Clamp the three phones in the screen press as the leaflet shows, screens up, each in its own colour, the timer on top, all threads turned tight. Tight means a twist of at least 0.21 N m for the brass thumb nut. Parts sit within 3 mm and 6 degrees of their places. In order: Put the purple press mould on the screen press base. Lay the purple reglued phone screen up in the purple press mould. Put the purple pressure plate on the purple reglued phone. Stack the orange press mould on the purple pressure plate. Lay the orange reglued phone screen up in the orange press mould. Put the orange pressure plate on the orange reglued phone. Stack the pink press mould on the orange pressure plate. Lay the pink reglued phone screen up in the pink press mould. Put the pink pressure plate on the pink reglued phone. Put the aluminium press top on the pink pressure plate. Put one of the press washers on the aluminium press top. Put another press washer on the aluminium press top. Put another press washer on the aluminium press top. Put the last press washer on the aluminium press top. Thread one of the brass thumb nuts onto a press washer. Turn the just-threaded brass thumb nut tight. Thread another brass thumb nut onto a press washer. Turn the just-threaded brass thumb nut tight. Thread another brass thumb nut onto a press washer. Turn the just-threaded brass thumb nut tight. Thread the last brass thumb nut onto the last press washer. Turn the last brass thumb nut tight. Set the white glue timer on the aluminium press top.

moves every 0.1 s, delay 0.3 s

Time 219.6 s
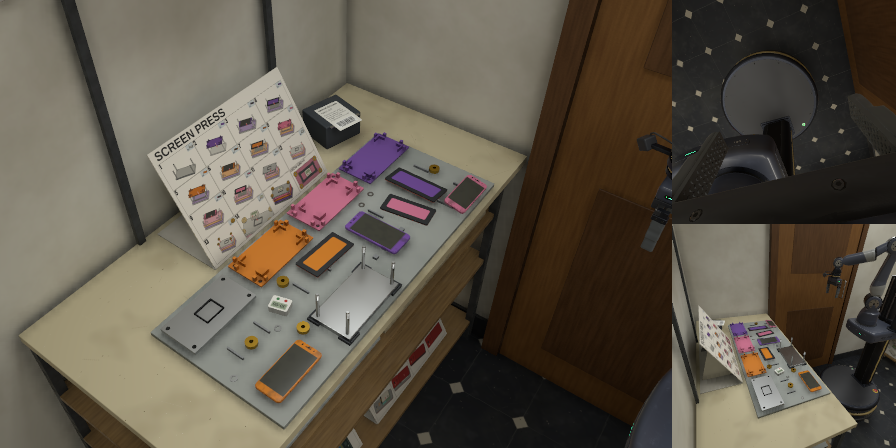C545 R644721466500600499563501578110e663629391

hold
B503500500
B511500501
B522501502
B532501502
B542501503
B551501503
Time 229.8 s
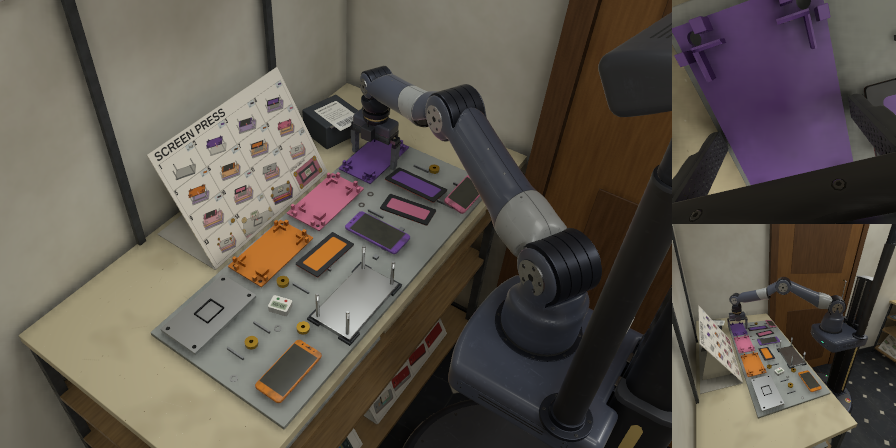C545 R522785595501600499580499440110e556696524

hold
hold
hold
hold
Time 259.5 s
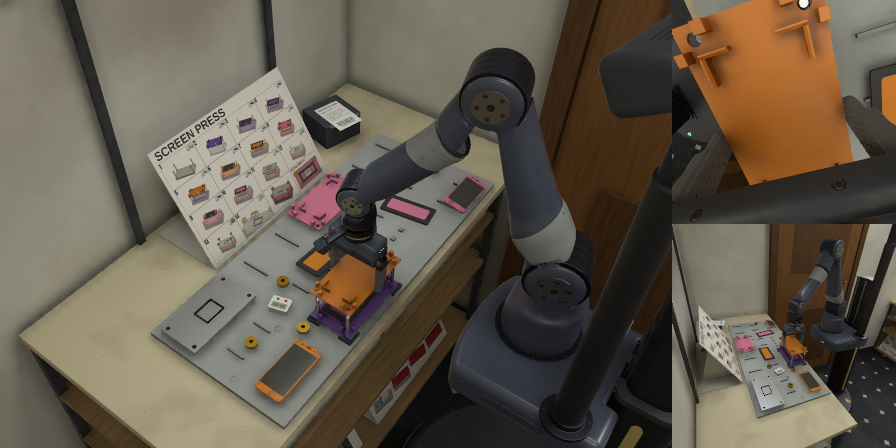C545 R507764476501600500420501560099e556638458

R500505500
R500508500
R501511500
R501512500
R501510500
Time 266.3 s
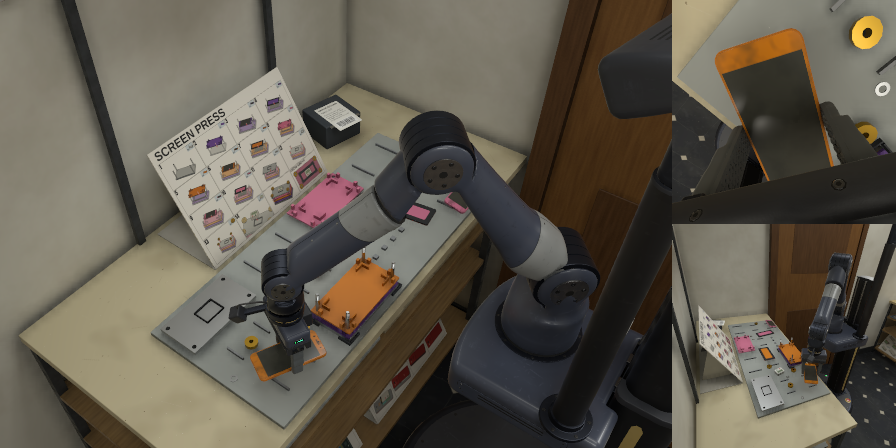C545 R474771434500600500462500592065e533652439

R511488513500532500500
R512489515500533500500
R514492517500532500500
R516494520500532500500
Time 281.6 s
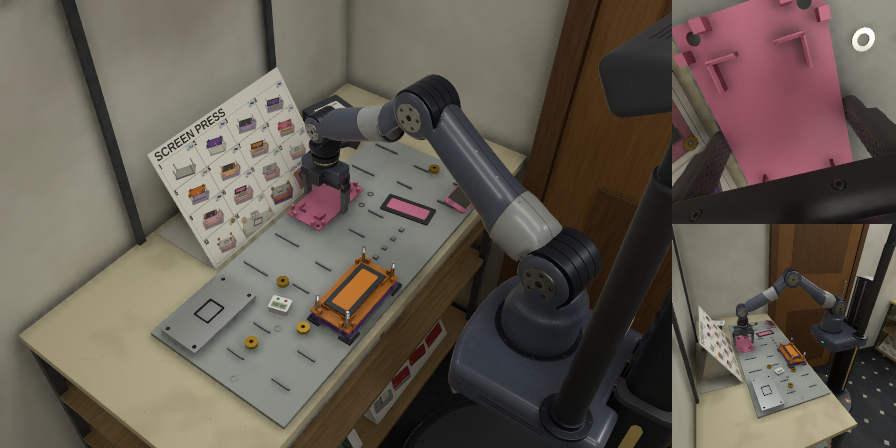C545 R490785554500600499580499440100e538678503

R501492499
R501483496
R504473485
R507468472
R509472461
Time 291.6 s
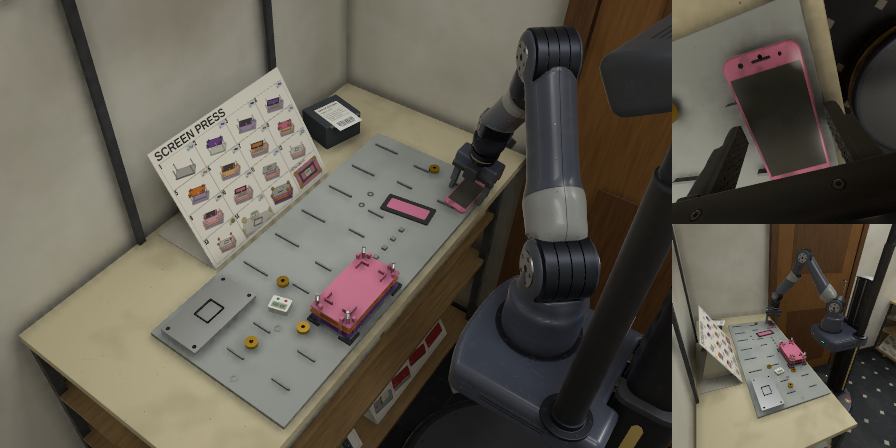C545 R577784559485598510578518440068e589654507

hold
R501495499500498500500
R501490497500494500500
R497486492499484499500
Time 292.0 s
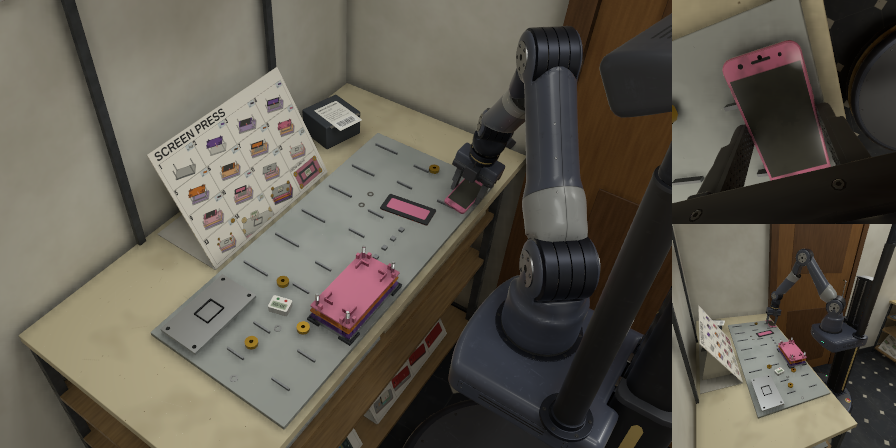C545 R577784559485598510578518440059e589654507

R492484486499475499500
R484483477499471498500
R477485469499469498500
R472486465500468498500
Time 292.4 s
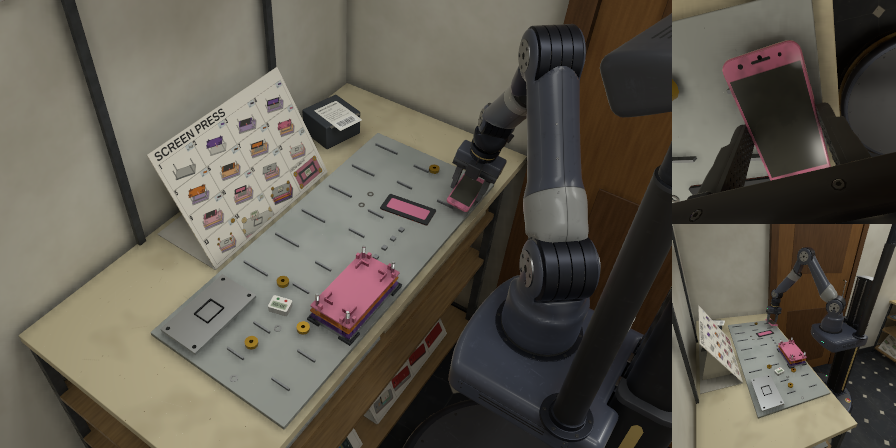C545 R576780557484599507587517455059e589652505

R472488466500468498500
R473490466500467498500
R474490468500468498500
R475490469500468498500
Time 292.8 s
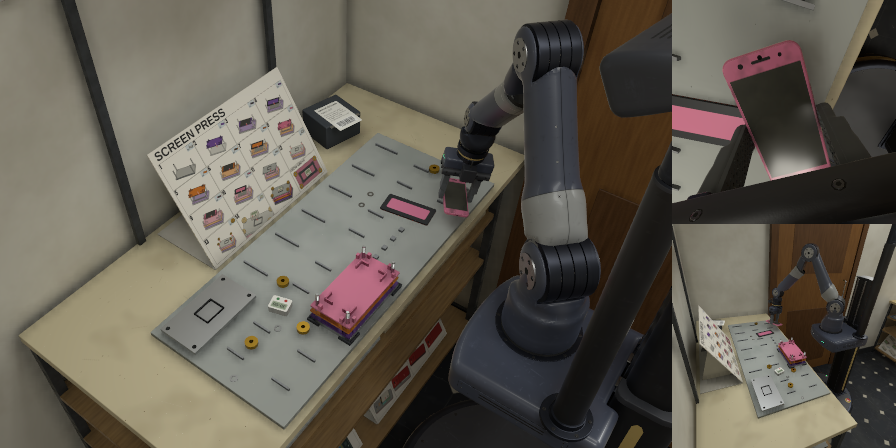C545 R566773544486599500599514499059e584646497

R474490468501468498500
R475490469501468499500
R475490469501468499500
R475490470501468499500
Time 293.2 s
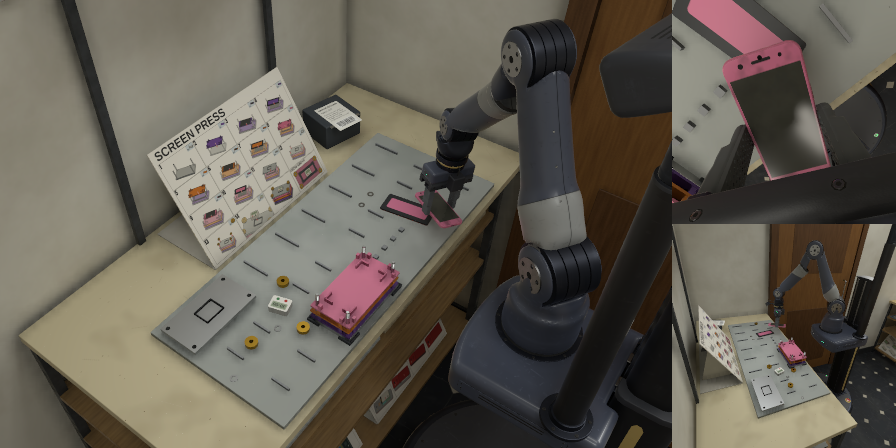C545 R554769530491599494588511547059e578642488

R474491469502468499500
R474491470502468499500
R474490469502468499500
R475490469501468500500
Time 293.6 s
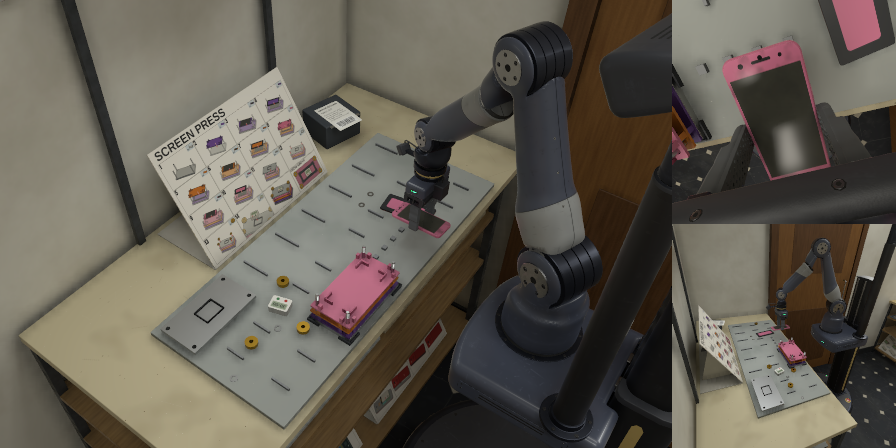C545 R543765516496600493555508583059e573638479

R474489470501468500500
R474490471502468501500
R473490470502468501500
R474490470502468501500
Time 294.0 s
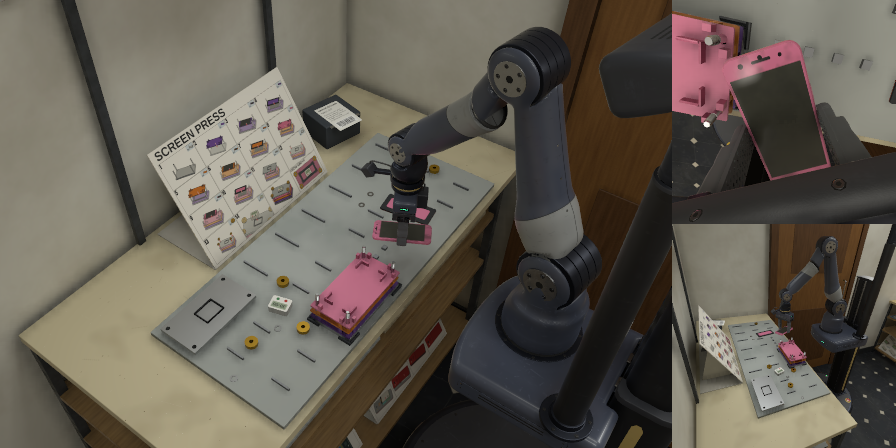C545 R531761503500600495509505600059e569636470

R474490471501468501500
R476493472501468501500
R477497474501468502500
R481503478501473502500
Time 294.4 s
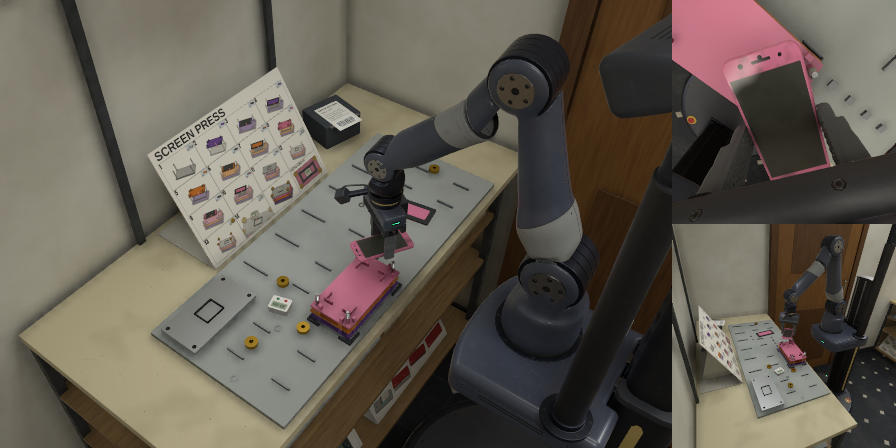C545 R519757490501600499460501592059e567635462

R486510483501479501500
R489519488500487501500
R492525492
R497524495
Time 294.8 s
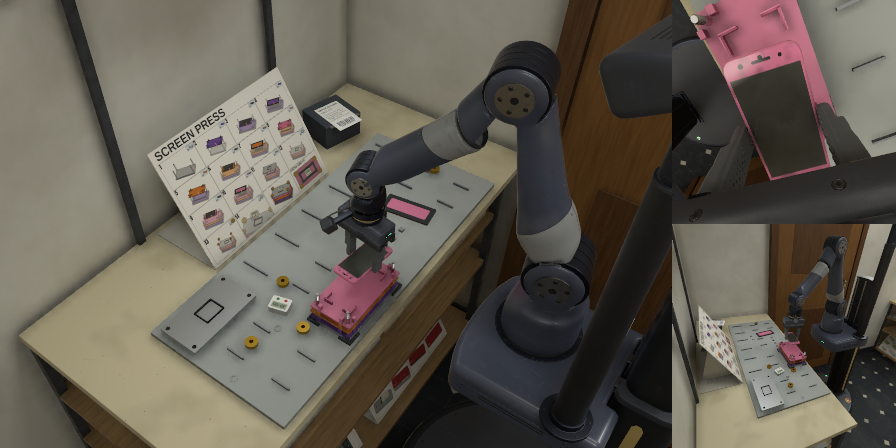C545 R510757479499600501424499565059e564635457

R500518498
R501509500
hold
hold
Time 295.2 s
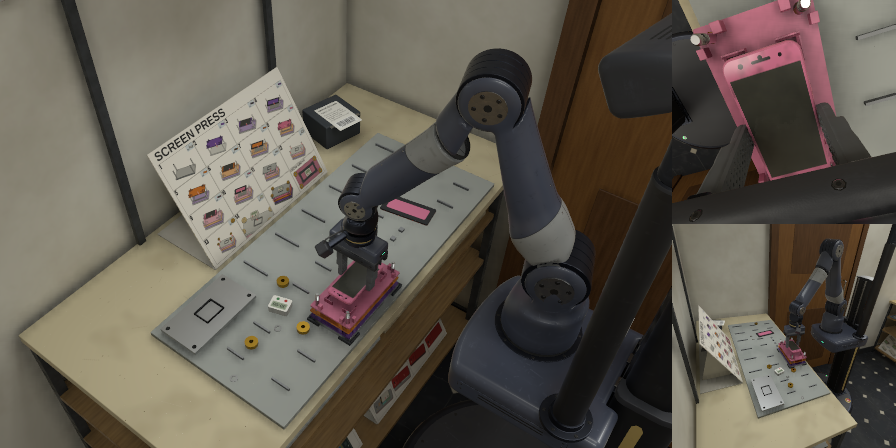C545 R507767476498600501420498560059e555639458

hold
hold
hold
R502500501
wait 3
R500501500
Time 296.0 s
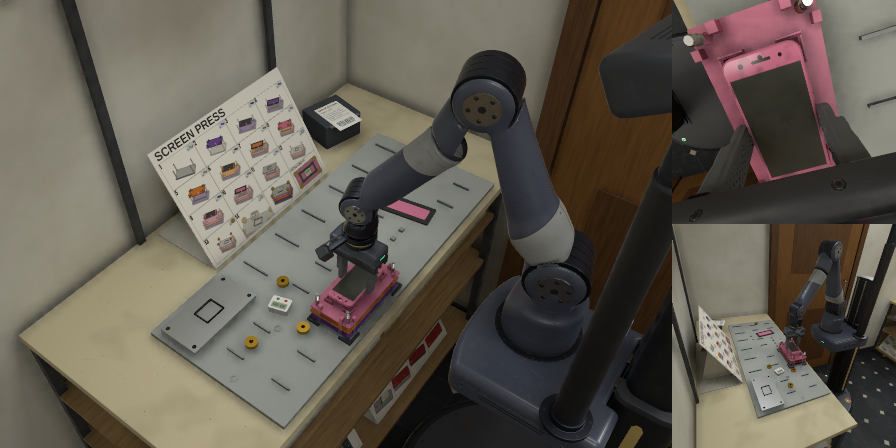C545 R507769476498600501420498560059e553640459

R500504500
R500506500
R501506500
R501505500
R501505500
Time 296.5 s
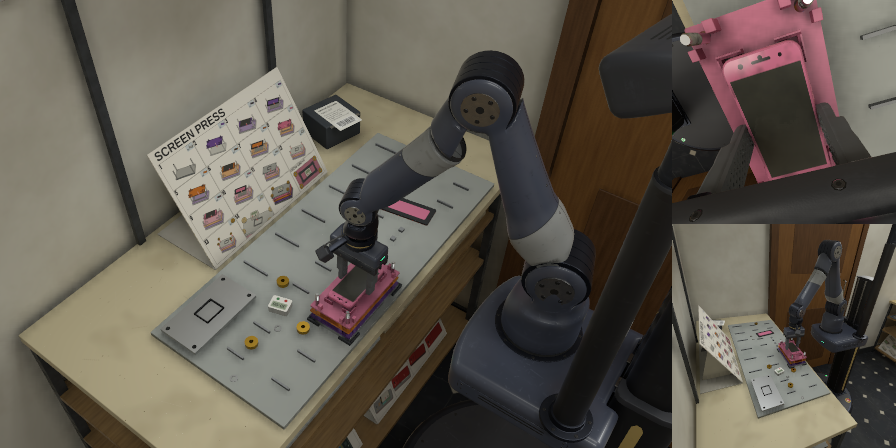C545 R507770476498600501420498560059e552640460

hold
hold
R501501500500500500510
R501501500500500500508
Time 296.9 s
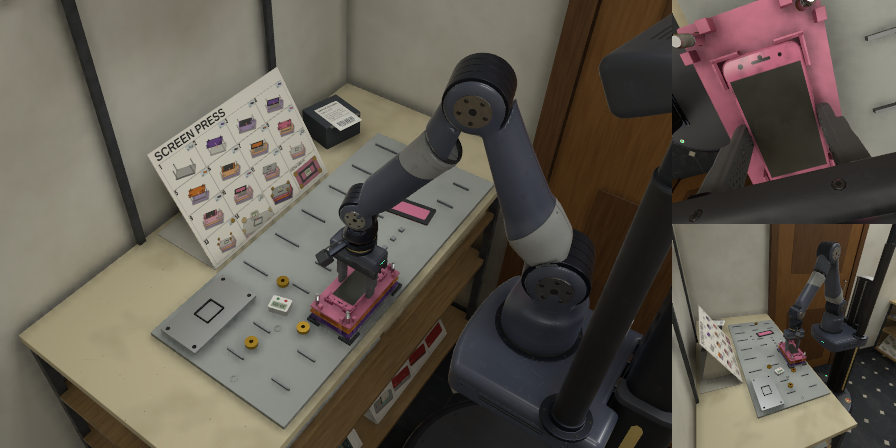C545 R507773476498600501420498560059e550642460

hold
hold
R502500499
R502493499500503500500
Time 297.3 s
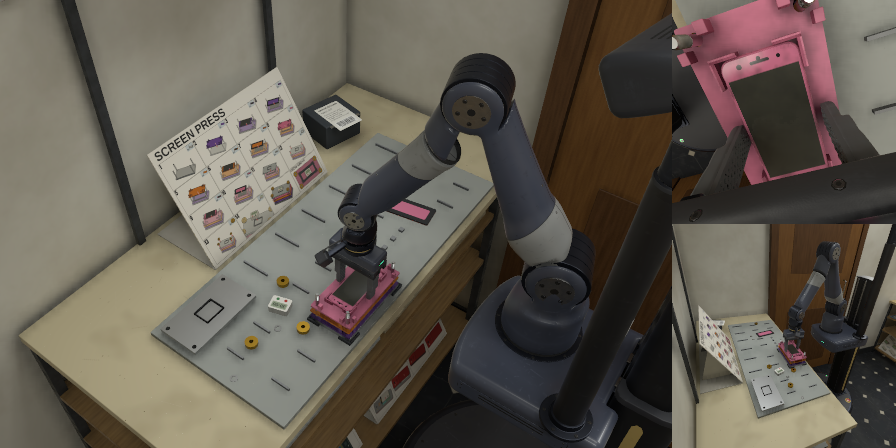C545 R507773476499600501420498560066e550642460

R503482501500507501500
R506470510500516501500
R511465519500525500504
R517477532500529499500
R521494544499528500500
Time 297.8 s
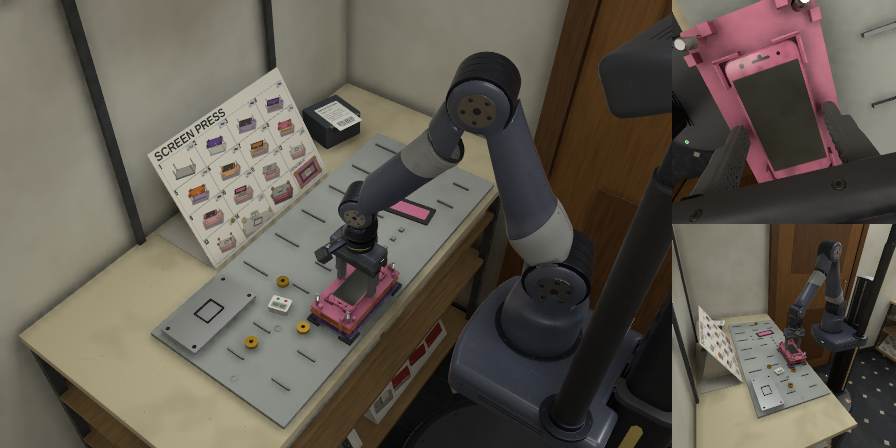C545 R507770476498600501423498564067e553640459

R522507550499526500500
R523512549500524499500
R523514548501523499500
R523514548501523500500
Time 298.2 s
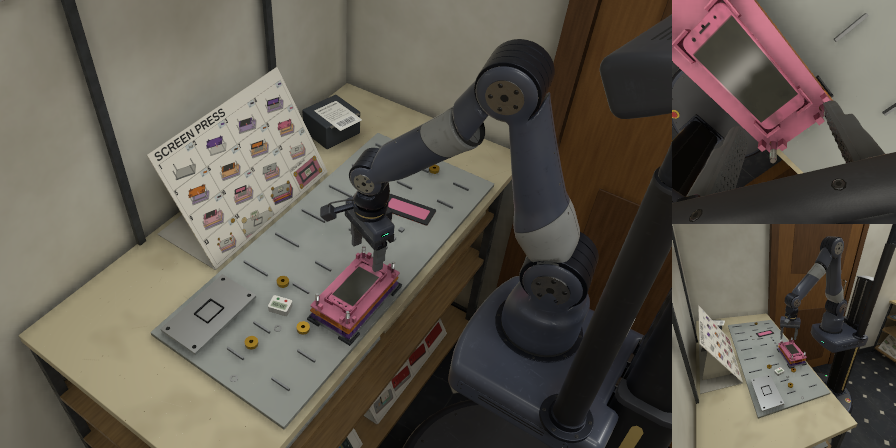C545 R514760489499600501454499589071e562636462

R523514548500522500500
R522514549500522500500
R522514548500523500500
R523514547501523500500
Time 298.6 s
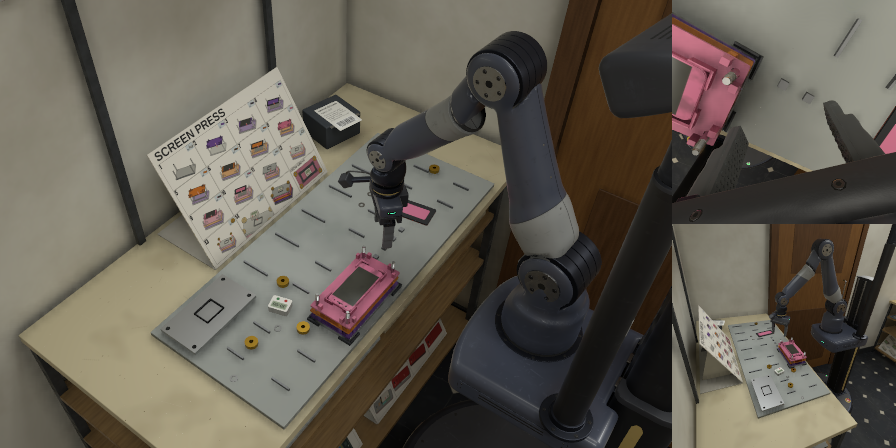C545 R524766510500600501489499599071e562640474

R522514547501522500500
R520513544500520500500
R516510534500516500500
R510506521501510500500
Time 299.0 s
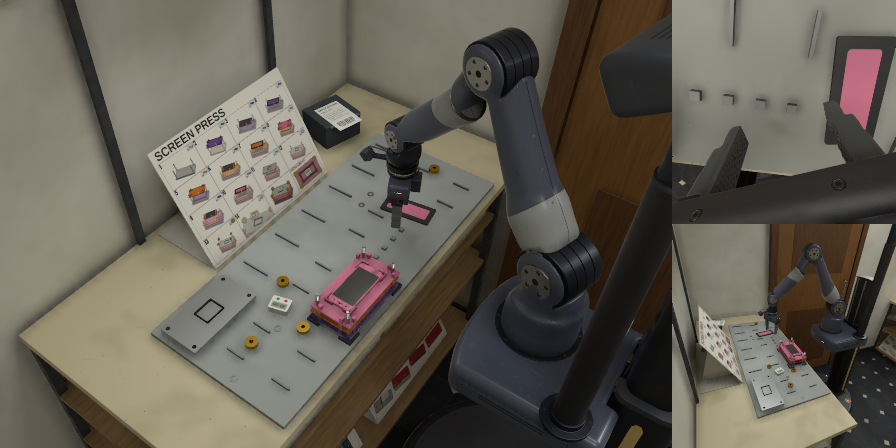C545 R533772531500600500523500597071e563646488

R505503510501505499500
hold
hold
hold
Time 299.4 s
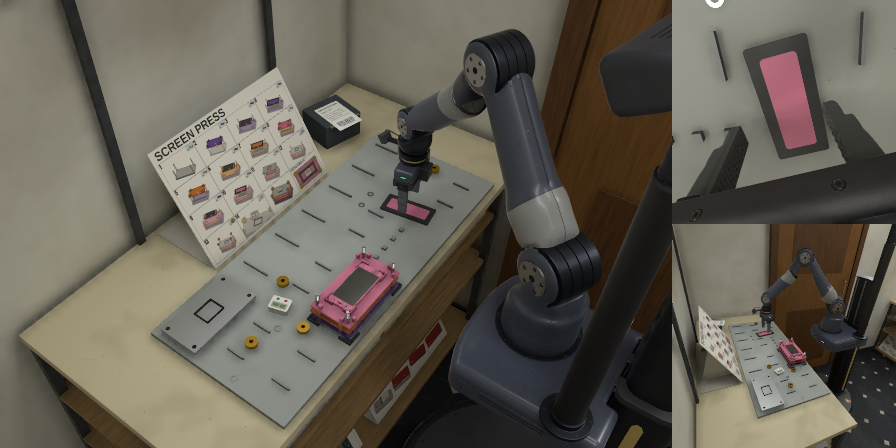C545 R540777546500600500546500589071e565652498

hold
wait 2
R500499499
hold
hold
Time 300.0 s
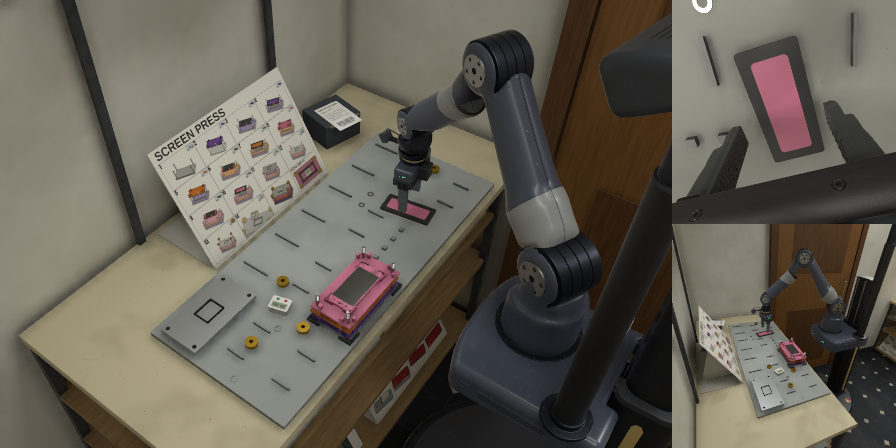C545 R540777547501600500547499588071e565653499

hold
R501504500
R501509500499501500500
R501515500
R501519500
R500515500
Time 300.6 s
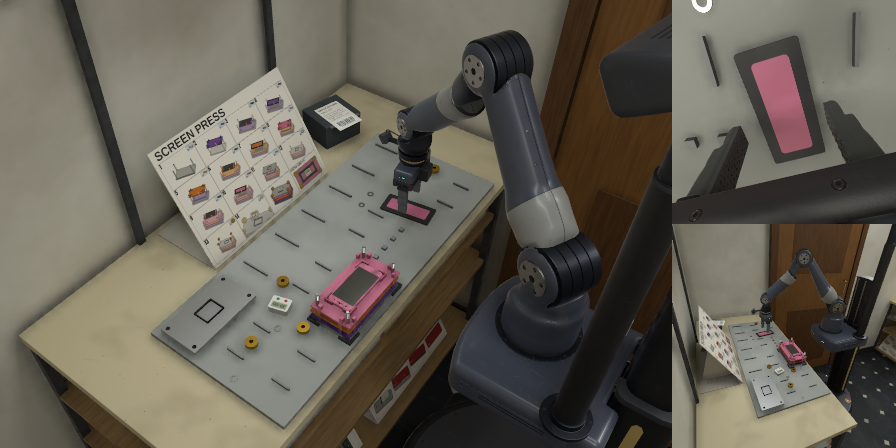C545 R540778547501600500547499588071e565653499

R500509500
R500503500
R501501499
hold
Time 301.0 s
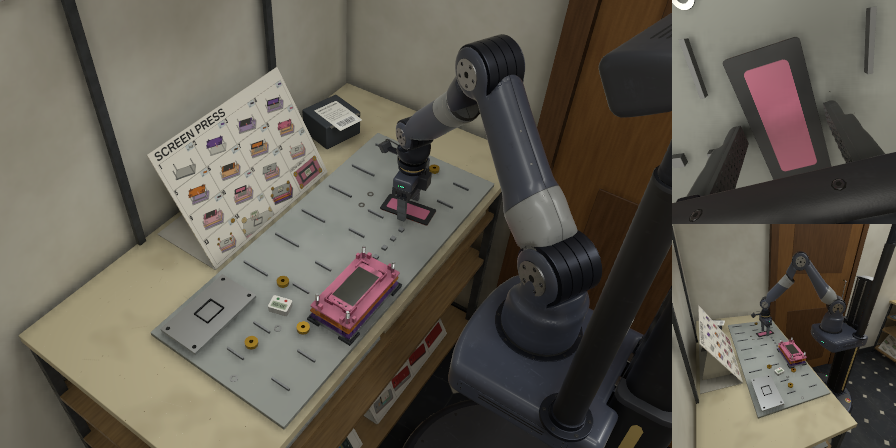C545 R540785547501600499548500588071e563657503

R501500499500500500484
hold
hold
hold
hold
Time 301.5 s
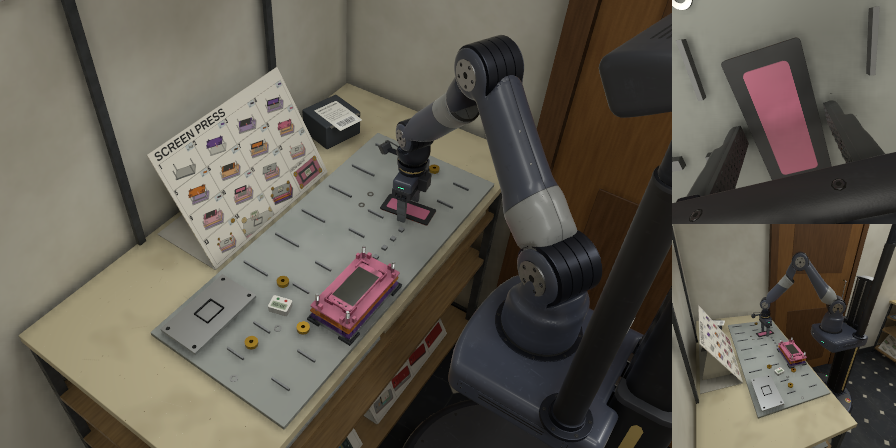C545 R540786547501600500548500588070e563658503

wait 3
R500492500500498500500
R500483498500494500500
R496472491500486500500
R492464483500478500500
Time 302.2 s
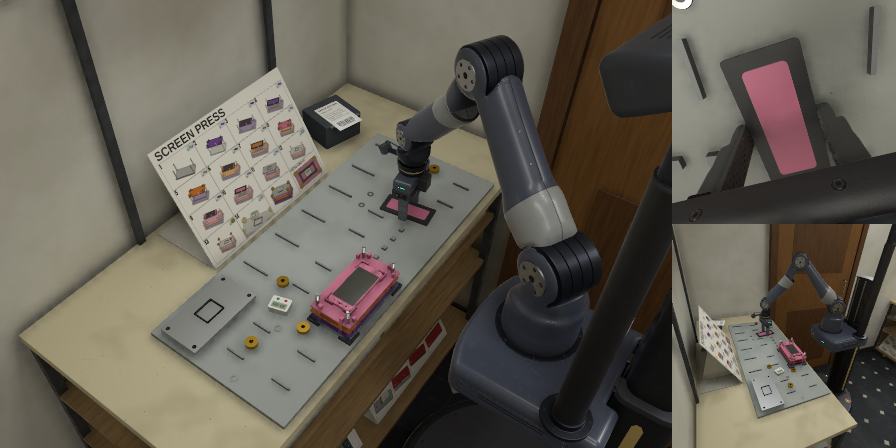C545 R540786547501600499548500588059e563658503

R487467471500475500500
R484475462500476500500
R480481457500477500500
R480486456499478500500
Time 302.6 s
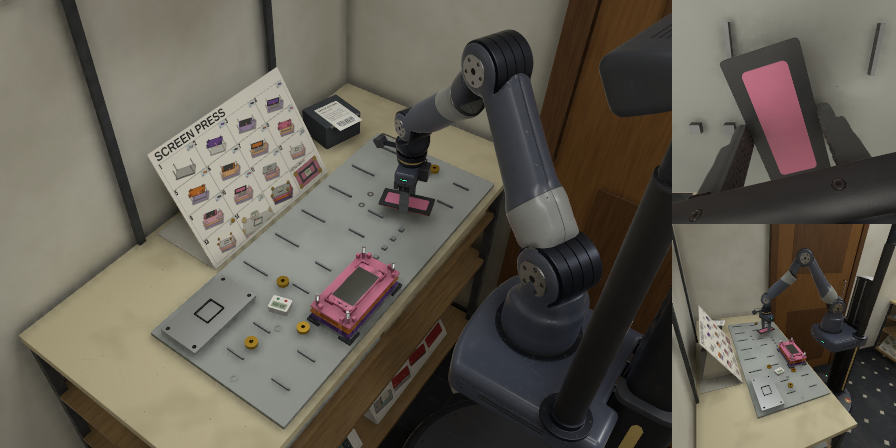C545 R538775543501600500529500596059e565651496

R480488454499478500500
R480488454499478501500
R480487456499478501500
R479487455499477500500
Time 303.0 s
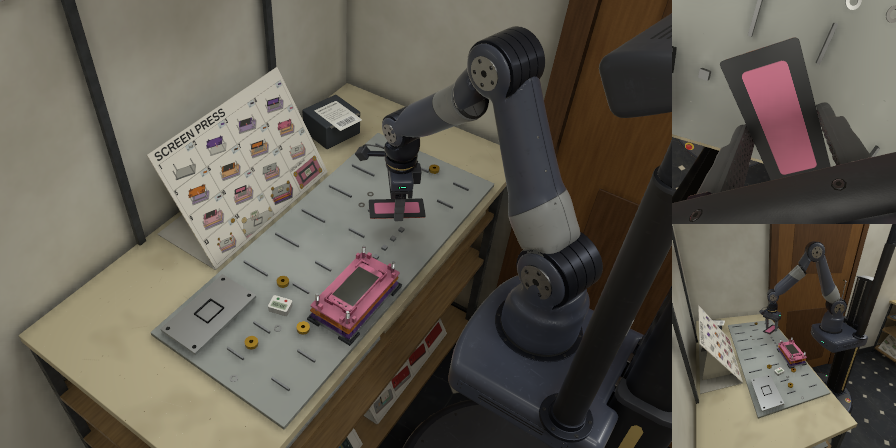C545 R530766526501600500494500600059e564643482

R479487455499478500500
R479488454499478500500
R479488455500477501500
R480491457499478501500
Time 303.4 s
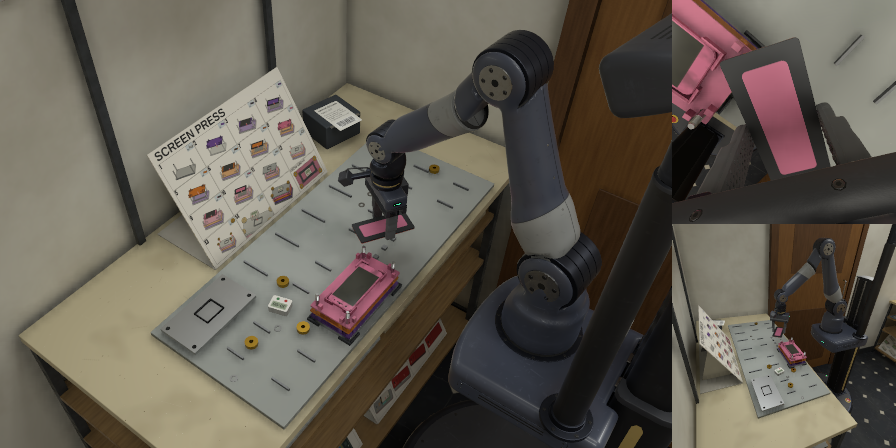C545 R521760506501600500460501592059e564638470

R483500461499479500500
R486510468499482500500
R490520478499489500500
R495525488
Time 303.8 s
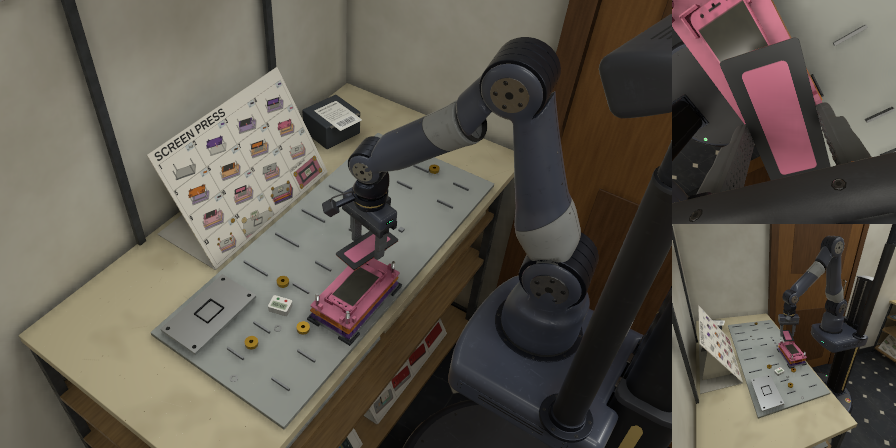C545 R512756486500600500432500573059e564635460

R498523495
R500517499500500501500
R501510500
hold
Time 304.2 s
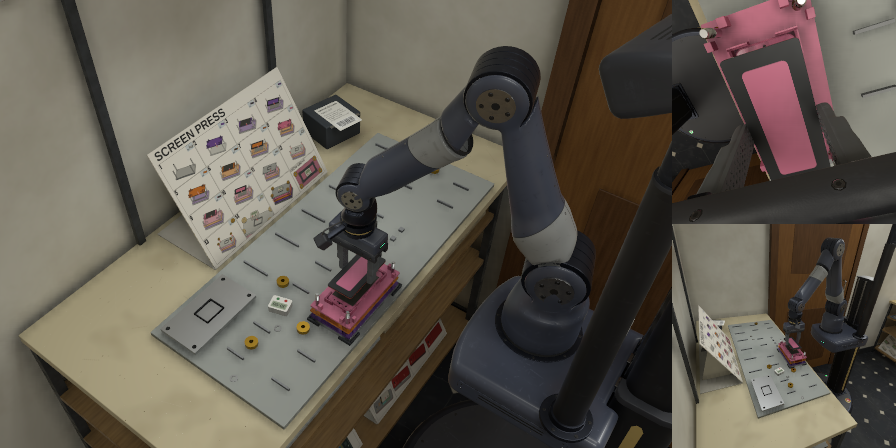C545 R507764476501600499420501560059e556638458

hold
hold
hold
hold
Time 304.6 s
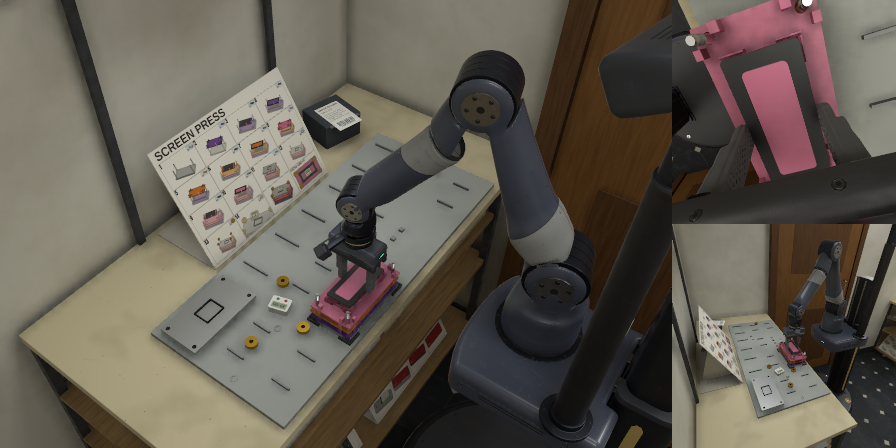C545 R507769476500600499420501560059e553640459

R501499501
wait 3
R501503500
R501506500
R501506500
R501505501
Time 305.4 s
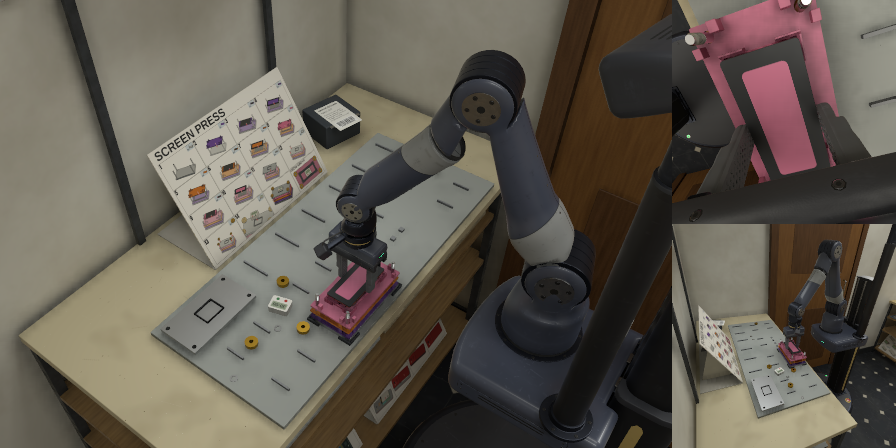C545 R507769476500600499420501560059e553640459

R501503501
hold
hold
R501501500500500499510
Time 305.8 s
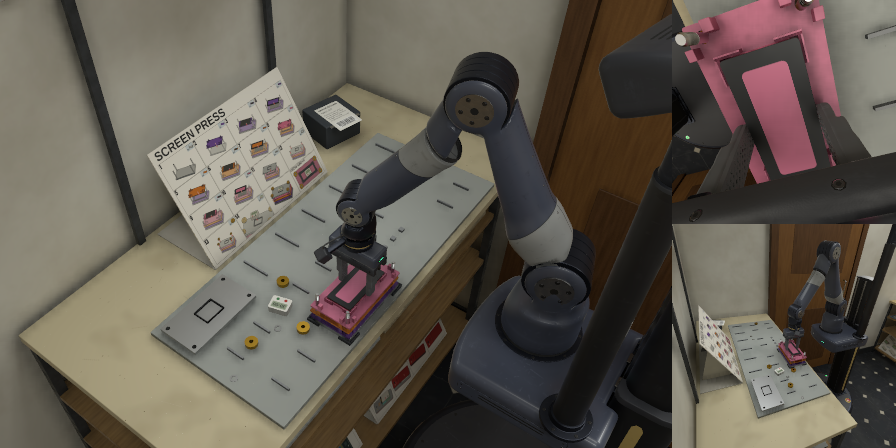C545 R507771476501600499420501560059e551641460

R501501500500500499508
hold
hold
R500495500
R500487500
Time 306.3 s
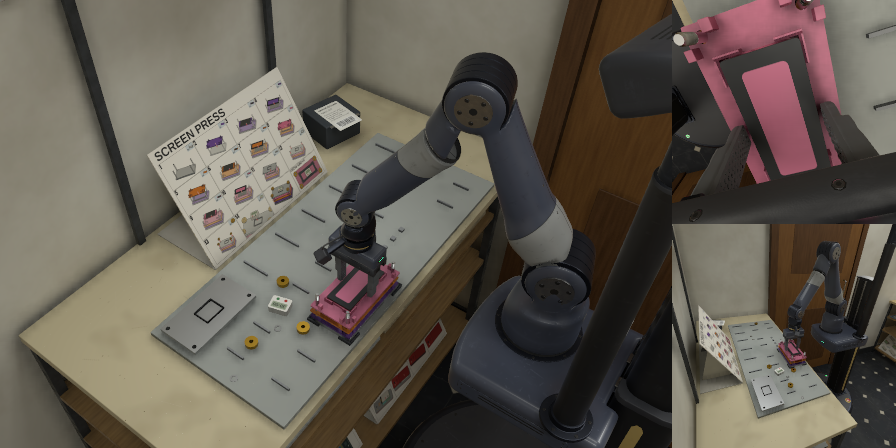C545 R507772476501600500420501560067e550642460

R496476499
R486464499
R472467498500500501540
R458483496500500500540
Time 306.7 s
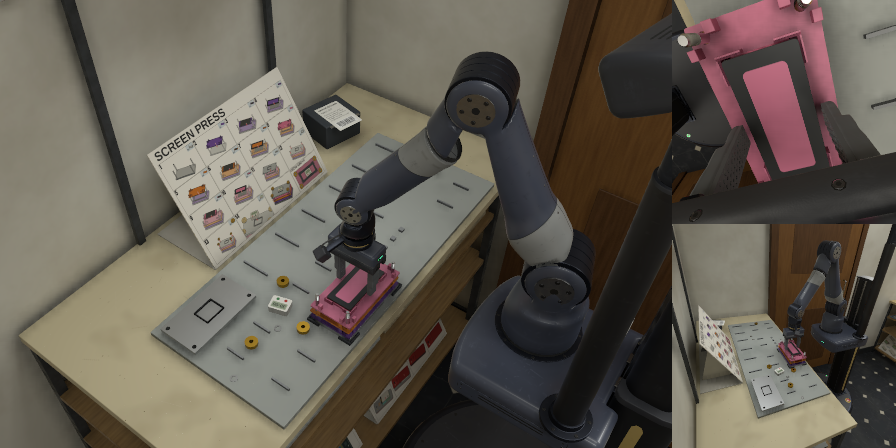C545 R507769476501600499420501560067e552641460

R451500494500500500540
R448508494500500500532
R448510494
R448511494
